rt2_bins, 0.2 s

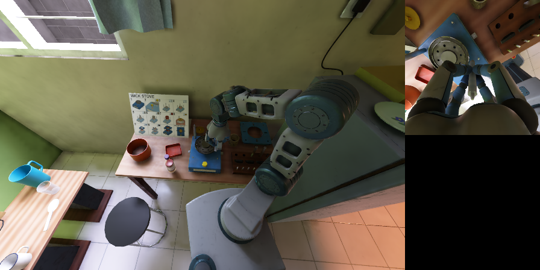R 396 -1 180, 0 -1 -100, -100 10 0, 9, tips 0 -14 156, 13 0 157, 0 14 157, -14 0 157. Base. Head -11 52. Camera 14 149 774, 60 -12 -79, -19 -98 0

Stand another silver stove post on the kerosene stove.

0 132 165 129 129 128 165 255 128 128 128 128 128 128 128 128 128 128 128 128 128 128 128 128 128
